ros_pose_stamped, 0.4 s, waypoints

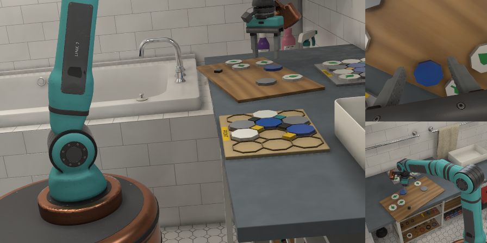R 717 0 68, 0 0 -100, -62 78 0, 65. Camera 16 -1504 415, 24 92 -32, 95 -29 -9
pose: {position: {x: 0.7166, y: -0.0003, z: 0.0681}, orientation: {x: 0.328, y: -0.945, z: 0.001, w: 0.002}}
gripper: {position: 0.0655}

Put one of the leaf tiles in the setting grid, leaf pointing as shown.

pose: {position: {x: 0.7538, y: 0.0959, z: 0.0562}, orientation: {x: 0.344, y: -0.939, z: 0.000, w: -0.001}}
